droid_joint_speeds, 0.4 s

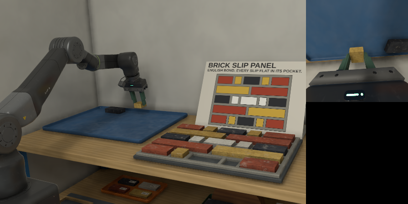R joints -6 68 27 -2 68 7, 866 12 71, 29 0 -96, 0 100 0, 41. Torso joints 429. Base. Camera -540 -918 440, 83 51 -22, 51 -86 -6

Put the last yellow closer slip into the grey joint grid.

[0.24, -0.41, 0.66, 0.07, -0.26, -0.25, 0.72, 0.000, 0.000, 0.000, 0.000]
